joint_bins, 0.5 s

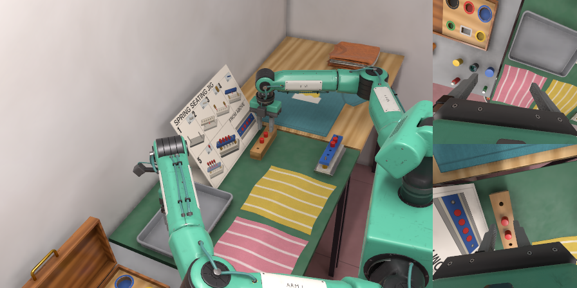R joints 94 74 -94 88 -89 91 -67, 565 -558 80, -1 0 -100, -99 14 1, 36. L joints 112 25 -94 83 109 -98 59, 624 99 260, 0 0 -100, 0 -100 0, 110. Torso joints 478. Base. Camera 172 901 1200, 30 -73 -62, -94 -33 -6

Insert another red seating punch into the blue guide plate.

118 128 126 127 127 117 127 64 128 128 128 128 128 128 128 255 128 128 128 128
